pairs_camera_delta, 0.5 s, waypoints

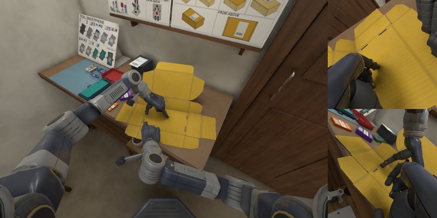R -74 130 629, -5 30 95, -12 -95 29, 29, tips 16 16 107, 16 77 107, 6 44 74, -10 40 66, -21 39 60. L -36 31 722, -1 64 77, -98 -17 13, 70, tips 15 10 123, 15 -105 124, 6 -43 74, -10 -40 66, -21 -39 59. Base. Head 0 50. Camera 586, 0 -64 -77

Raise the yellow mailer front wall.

R: position x=-38 y=+0 z=+34 rotation rx=+3.3 ry=-3.1 rz=-2.1 grip=-1 thumb thumb_x=+0 thumb_y=+0 thumb_z=+0 middle middle_x=+0 middle_y=+0 middle_z=+0 ring ring_x=+0 ring_y=+0 ring_z=+0 little little_x=+1 little_y=+0 little_z=+0 | L: position x=-1 y=+11 z=+8 rotation rx=-0.7 ry=+0.7 rz=+0.5 grip=-15 thumb thumb_x=-3 thumb_y=-5 thumb_z=+1 index index_x=+4 index_y=-3 index_z=-1 middle middle_x=+0 middle_y=+0 middle_z=+1 ring ring_x=+0 ring_y=-1 ring_z=+0 little little_x=+0 little_y=+0 little_z=+0 | base forward=+0 left=+0 turn_left=+0.0
